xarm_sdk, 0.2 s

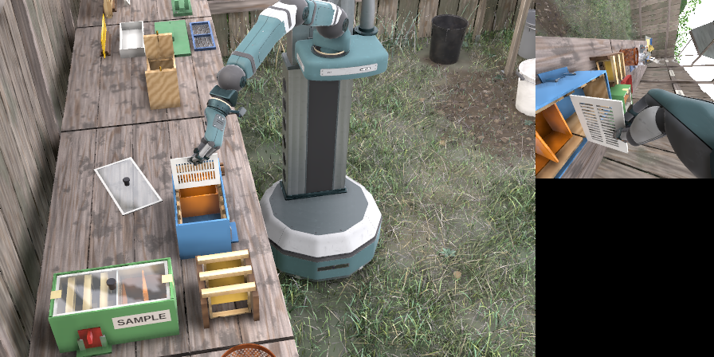R 683 -541 223, 3 -67 -74, 100 3 1, 0, tips 15 39 125, 22 53 126, 4 52 126. Base. Camera 2054 -582 1222, -77 13 -62, 18 98 -1
arm.set_servo_cartesian([682.9, -540.9, 223.4, 179.4, 42.1, 91.4])
arm.set_gripper_position(0)
arm.move_thumb(15.4, 38.6, 125.0)
arm.move_index(21.6, 52.6, 125.7)
arm.move_middle(3.9, 52.4, 126.3)
base.move(0.0, 0.0, 0.0)

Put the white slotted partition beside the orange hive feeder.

arm.set_servo_cartesian([682.9, -541.0, 221.2, 179.4, 42.2, 91.3])
arm.move_thumb(15.3, 46.2, 122.6)
arm.move_index(21.1, 48.2, 124.1)
arm.move_middle(4.1, 49.0, 124.8)
base.move(-0.1, 0.0, 0.0)
